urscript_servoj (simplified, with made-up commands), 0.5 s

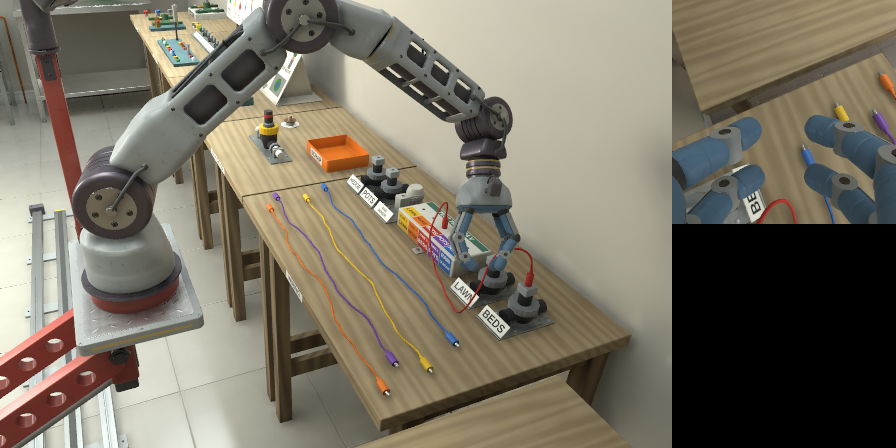R joints 14 42 84 -38 66 -151, 825 -284 1027, -23 -52 -82, -92 40 0, 28, tips 18 -22 146, 18 22 147, -18 22 146, -18 -22 146. Torso joints 455. Base. Camera 240 -952 1602, 35 78 -51, 92 -40 2
servoj([0.2401, 0.7319, 1.4723, -0.6639, 1.1496, -2.6277])
rq_move(199)
set_thumb([0.018, -0.022, 0.146])
set_index([0.018, 0.022, 0.147])
set_middle([-0.018, 0.022, 0.146])
set_ring([-0.018, -0.022, 0.146])
set_torso([0.455])
set_base([0.000, 0.000, 0.0000])

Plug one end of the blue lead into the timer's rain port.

servoj([0.1054, 0.7794, 1.8017, -1.2995, 1.1296, -2.2089])
set_base([0.000, 0.000, -0.0001])
